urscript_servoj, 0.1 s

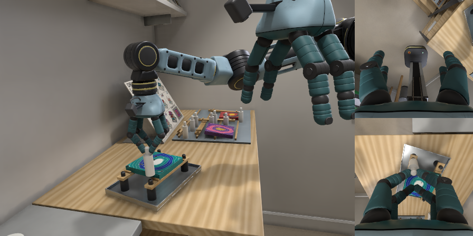R joints 70 24 -43 50 50 -105 49, 619 -286 147, 0 0 -100, 81 -59 0, 6, tips 18 -11 130, 19 11 130, -19 6 129, -19 -5 129. L joints 107 17 -87 77 -76 101 -28, 498 41 302, 0 0 -100, 0 -100 0, 112, tips 19 66 131, 19 -66 131, -19 -66 131, -19 66 131. Torso joints 711. Base. Camera 739 286 372, -32 -91 -26, -94 34 -6
servoj([1.2216, 0.4232, -0.7516, 0.8771, 0.8780, -1.8260, 0.8538]) # right
rq_move(242) # right
set_thumb([0.018, -0.011, 0.130]) # right
set_index([0.019, 0.011, 0.130]) # right
set_middle([-0.019, 0.006, 0.129]) # right
set_ring([-0.019, -0.005, 0.129]) # right
servoj([1.8704, 0.2960, -1.5264, 1.3392, -1.3204, 1.7621, -0.4972]) # left
rq_move(0) # left
set_thumb([0.019, 0.066, 0.131]) # left
set_index([0.019, -0.066, 0.131]) # left
set_middle([-0.019, -0.066, 0.131]) # left
set_ring([-0.019, 0.066, 0.131]) # left
set_torso([0.711])
set_base([0.000, 0.000, 0.0000])

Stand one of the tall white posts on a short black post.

servoj([1.2189, 0.4105, -0.7563, 0.8569, 0.8720, -1.8068, 0.8501]) # right
rq_move(255) # right
set_thumb([0.018, 0.000, 0.126]) # right
set_index([0.019, -0.008, 0.122]) # right
set_middle([-0.019, -0.007, 0.122]) # right
set_ring([-0.019, 0.008, 0.122]) # right
set_base([0.000, 0.000, -0.0001])
